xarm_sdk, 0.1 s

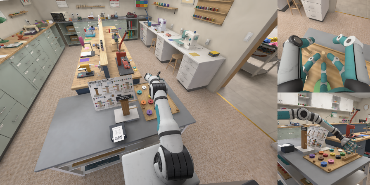R 834 -331 85, 26 -72 -65, -73 28 -62, 60, tips 0 -53 147, 50 -17 147, 10 14 147, -26 36 147, -15 -5 147. Base. Camera 22 163 844, 67 -20 -71, -28 -96 0
arm.set_servo_cartesian([834.1, -331.4, 85.3, -136.3, -26.8, -134.5])
arm.set_gripper_position(325)
arm.move_thumb(0.0, -53.1, 146.9)
arm.move_index(50.3, -16.6, 146.6)
arm.move_middle(9.8, 13.8, 147.1)
arm.move_ring(-26.1, 36.1, 146.8)
arm.move_little(-15.5, -4.8, 146.6)
base.move(0.0, 0.0, 0.0)

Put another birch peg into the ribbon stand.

arm.set_servo_cartesian([833.8, -331.5, 85.0, -136.3, -26.8, -134.5])
arm.set_gripper_position(313)
arm.move_thumb(0.0, -53.4, 147.1)
arm.move_index(50.6, -16.6, 146.6)
arm.move_middle(7.8, 10.8, 147.1)
arm.move_ring(-25.9, 35.9, 146.7)
arm.move_little(-12.5, -3.8, 146.6)
base.move(0.1, 0.0, 0.0)
